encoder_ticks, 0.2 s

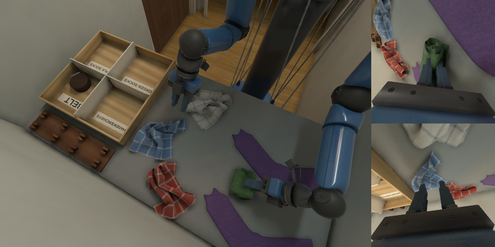R joints 15 -14 139 1 -101 -2, 389 -295 146, 40 -9 -91, 23 97 0, 30. L joints -5 18 75 41 -89 6, 545 25 42, 0 -66 -75, 1 75 -66, 12. Torso joints 656. Base. Camera 660 -139 731, -33 -17 -93, -36 93 -4
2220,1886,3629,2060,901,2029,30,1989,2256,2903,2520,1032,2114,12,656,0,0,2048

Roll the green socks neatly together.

2220,1886,3629,2059,901,2029,30,1990,2260,2892,2525,1034,2111,22,656,0,0,2048
